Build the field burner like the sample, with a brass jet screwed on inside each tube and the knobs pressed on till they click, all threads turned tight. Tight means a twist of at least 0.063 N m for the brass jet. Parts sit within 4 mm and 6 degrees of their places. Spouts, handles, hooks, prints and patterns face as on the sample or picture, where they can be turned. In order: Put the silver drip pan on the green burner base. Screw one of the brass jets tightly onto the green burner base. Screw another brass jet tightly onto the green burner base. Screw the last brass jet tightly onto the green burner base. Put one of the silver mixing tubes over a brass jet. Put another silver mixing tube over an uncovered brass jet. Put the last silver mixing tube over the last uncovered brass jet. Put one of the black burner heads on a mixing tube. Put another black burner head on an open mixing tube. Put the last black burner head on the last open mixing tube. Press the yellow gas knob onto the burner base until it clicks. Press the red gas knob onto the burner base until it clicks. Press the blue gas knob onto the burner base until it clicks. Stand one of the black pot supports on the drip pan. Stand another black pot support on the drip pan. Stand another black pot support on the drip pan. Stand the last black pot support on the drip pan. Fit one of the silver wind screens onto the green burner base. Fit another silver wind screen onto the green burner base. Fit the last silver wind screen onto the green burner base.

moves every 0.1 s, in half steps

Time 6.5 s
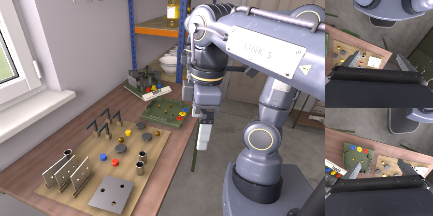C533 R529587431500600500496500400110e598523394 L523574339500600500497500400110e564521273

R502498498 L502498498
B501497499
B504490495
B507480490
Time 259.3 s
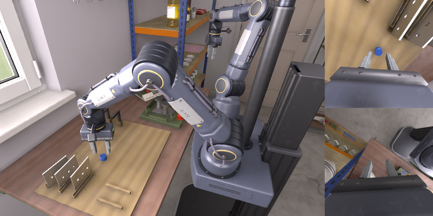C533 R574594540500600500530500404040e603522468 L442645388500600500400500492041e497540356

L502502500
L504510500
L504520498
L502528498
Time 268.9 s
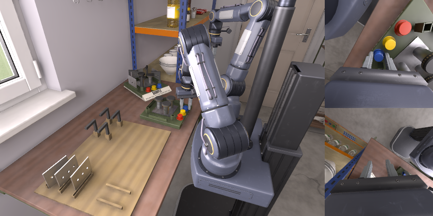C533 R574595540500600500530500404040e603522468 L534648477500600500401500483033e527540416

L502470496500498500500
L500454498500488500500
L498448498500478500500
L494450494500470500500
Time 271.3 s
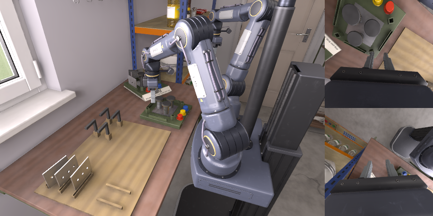C533 R574595540500600500530500404040e603522468 L489624459502600501509500400027e523531398

L451494478500462500500
L451494478500462500500
L453494478500464500500
L449494478500462500500
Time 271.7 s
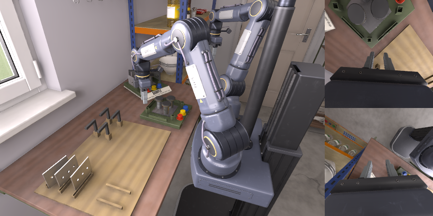C533 R574595540500600500530500404040e603522468 L478623455502600501537500407027e520532397

L451494478500464500500
L451494478500464500500
L451494478500464500500
L451494478500464500500
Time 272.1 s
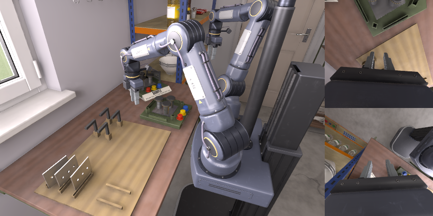C533 R574595540500600500530500404040e603522468 L467622450502600501560500420027e517533398

L451494478500462500500
L451494478500462500500
L451494478500462500500
L451494478500462500500
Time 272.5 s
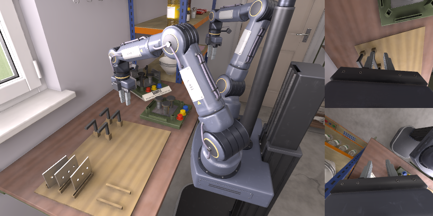C533 R574595540500600500530500404040e603522468 L456621446502600501580499440027e513536399

L453496480500464500500
L459504484500464500500
L467514485500464500500
L484520491500474502500
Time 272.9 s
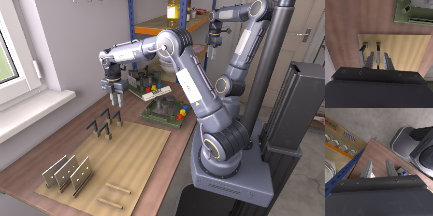C533 R574595540500600500530500404040e603522468 L448623443502600502593499463027e509539401

L494520494500484502500
L502514498
hold
L502502498
